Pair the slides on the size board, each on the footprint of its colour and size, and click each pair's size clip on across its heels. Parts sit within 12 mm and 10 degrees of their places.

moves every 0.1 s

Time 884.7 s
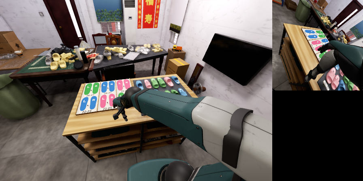C542 R479618333500600500437500578096t515488623i521606624m504606625e553536249 E496542

hold
R500497500
R500490500e500491500
R500482500e500482500
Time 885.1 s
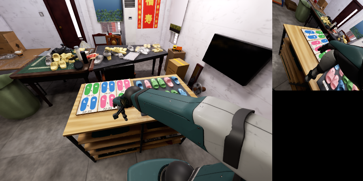C542 R479617333500600500437500578096t515488623i521606624m504606625e553538249 E496542

R500476500e500478500
R500475500e501479499
R500476500e501479499
R501479500e500479500
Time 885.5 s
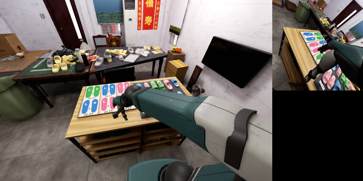C542 R479616333500600500437500578096t515488623i521606624m504606625e553538248 E496542

R500482500e499479501
R500489500e498481502
hold
hold
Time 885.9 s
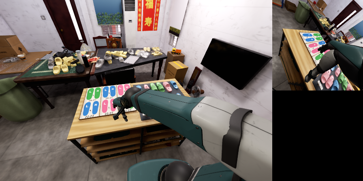C542 R479618333500600499437500578096t515488623i521606624m504606625e553536249 E496542

hold
hold
hold
R500499500 B504500500
B515500500
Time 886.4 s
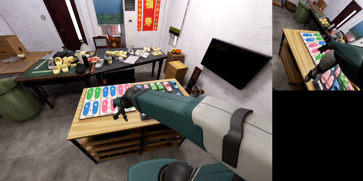C541 R479617334500600500437500578096t515488623i521606624m504606625e553536249 E496542

B531500500
B543500501
B547500501
B542500501
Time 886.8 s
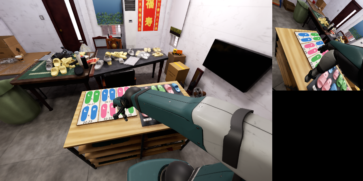C542 R479618333500600499437500578096t515488623i521606624m504606625e553536248 E496542

B529500500
B512500500
B502500503
B499500510
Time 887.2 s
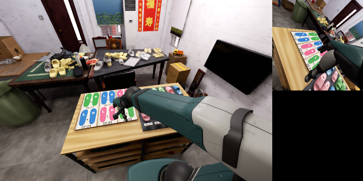C542 R479617333500600499437500578096t515488623i521606624m504606625e553536249 E496542

B499500517
B500500523
B500500529
B500500536
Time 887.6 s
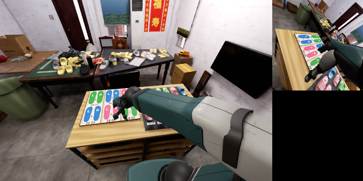C542 R479617333500600500437500578096t515488623i521606624m504606625e553536249 E496542

R500500500 B500500542
B500500548
B500500553
B500500558
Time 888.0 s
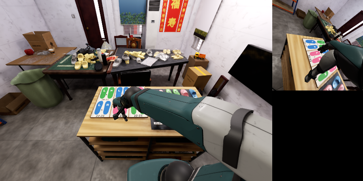C542 R479617333500600500437500578096t515488623i521606624m504606625e553536249 E496542

R499500500 B500500562
B500500567
B500500571
B500500575
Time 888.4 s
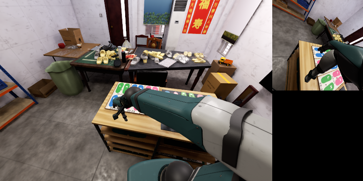C542 R478618333500600499437500578096t515488623i521606624m504606625e553536249 E496542

B500500577
B500500580
B500500582
R500500499 B500500584
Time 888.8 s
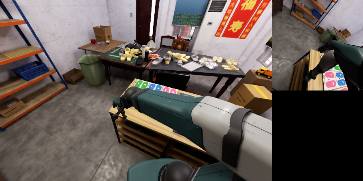C542 R478618333500600499437500578096t515488623i521606624m504606625e553536249 E496542

B500500585
B500500586
B500500587
B500500587
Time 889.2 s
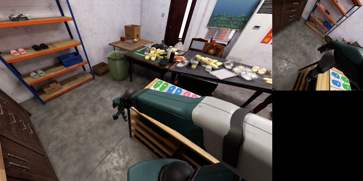C542 R478618333500600499437500578096t515488623i521606624m504606625e553536249 E496542

B500500585
B500500584
B500500582
B500500580
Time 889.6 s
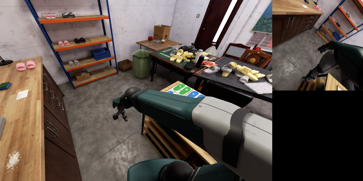C542 R478618333500600499437500578096t515488623i521606624m504606625e553536249 E496542

B500500576
B500500574
B500500569
B500500565
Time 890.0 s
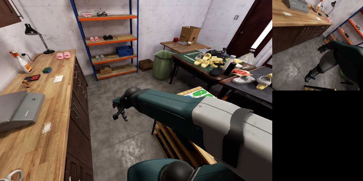C542 R478618333500600499437500578096t515488623i521606624m504606625e553536249 E496542

B500500561
B500500556
B500500551
B500500545
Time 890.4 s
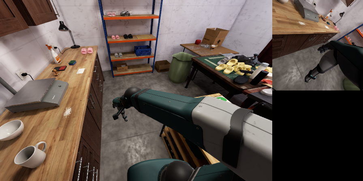C542 R478618333500600499437500578096t515488623i521606624m504606625e553536249 E496542

B500500539
R500500501 B500500533
B500500527
R501499500 B500500521
